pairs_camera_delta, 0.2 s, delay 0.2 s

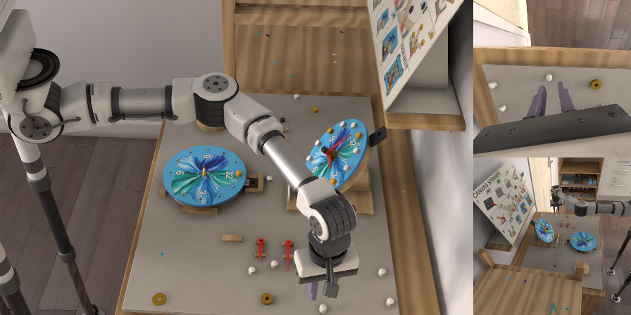R 166 264 1193, 1 72 70, -98 14 -13, 24. Base. Camera 1089, -1 -72 -70

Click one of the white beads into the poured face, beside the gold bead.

position x=+5 y=+12 z=+3 rotation rx=-0.2 ry=+0.2 rz=-0.2 | base forward=+0 left=+0 turn_left=+0.0
